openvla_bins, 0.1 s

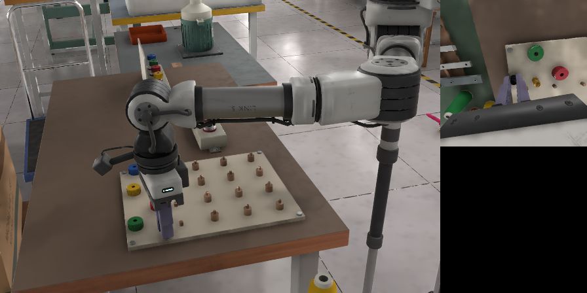R -93 137 847, 5 89 46, -35 -41 84, 13. Base. Camera 527, -4 -89 -46

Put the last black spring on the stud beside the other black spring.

128 123 126 128 128 128 20 128 128 128
